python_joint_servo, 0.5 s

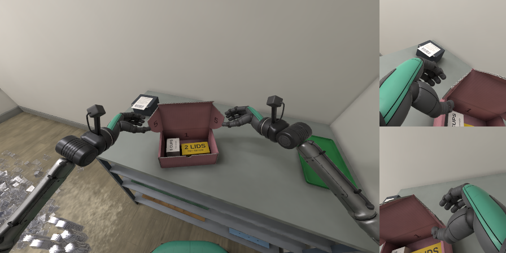R joints 8 41 -12 122 40 -44 75, 518 -141 180, 31 80 -51, 93 -37 0, 46, tips 15 16 124, 21 77 125, 4 77 125, -13 77 122, -28 79 109. L joints -5 39 -4 132 24 -47 89, 488 171 181, 46 -73 -50, -84 -54 0, 46, tips 15 -16 124, 21 -78 125, 4 -77 126, -12 -77 122, -28 -80 110. Torso joints 295. Base. Head 0 40. Camera 116 1 533, 71 0 -70, 1 -100 0
right.servo_j([0.140, 0.724, -0.207, 2.133, 0.698, -0.766, 1.315])
right.gripper.move(0.046)
right.move_thumb(0.015, 0.016, 0.124)
right.move_index(0.021, 0.077, 0.125)
right.move_middle(0.004, 0.077, 0.125)
right.move_ring(-0.013, 0.077, 0.122)
right.move_little(-0.028, 0.079, 0.109)
left.servo_j([-0.080, 0.688, -0.075, 2.310, 0.413, -0.824, 1.546])
left.gripper.move(0.046)
left.move_thumb(0.015, -0.016, 0.124)
left.move_index(0.021, -0.078, 0.125)
left.move_middle(0.004, -0.077, 0.126)
left.move_ring(-0.012, -0.077, 0.122)
left.move_little(-0.028, -0.080, 0.110)
torso.move(0.295)
base.move(0.000, 0.000, 0.000)
head.move(0.006, 0.704)

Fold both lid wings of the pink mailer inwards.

right.servo_j([0.467, 0.810, -0.364, 1.729, 1.437, -0.747, 0.654])
right.gripper.move(0.045)
right.move_thumb(0.015, 0.017, 0.124)
left.servo_j([0.218, 1.036, -0.270, 1.962, 1.240, -0.538, 1.024])
left.move_little(-0.027, -0.079, 0.110)
head.move(0.009, 0.704)
